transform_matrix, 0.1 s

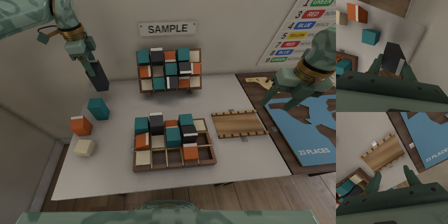R 441 -357 181, 0 0 -100, -27 -96 0, 62. L 613 291 194, 1 0 -100, 99 16 0, 48. Base. Camera 170 0 528, 57 0 -82, -1 -100 0
right matrix: 0.963 -0.270 0.003 0.441 -0.270 -0.963 -0.002 -0.357 0.003 0.002 -1.000 0.181; gripper: 0.062
left matrix: -0.160 0.987 0.005 0.613 0.987 0.160 -0.002 0.291 -0.003 0.005 -1.000 0.194; gripper: 0.048
base: 0.000 0.000 0.000

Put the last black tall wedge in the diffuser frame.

right matrix: 0.963 -0.270 0.003 0.441 -0.270 -0.963 -0.002 -0.357 0.004 0.001 -1.000 0.181
left matrix: -0.337 0.941 -0.004 0.578 0.941 0.337 -0.002 0.252 -0.001 -0.004 -1.000 0.223; gripper: 0.038
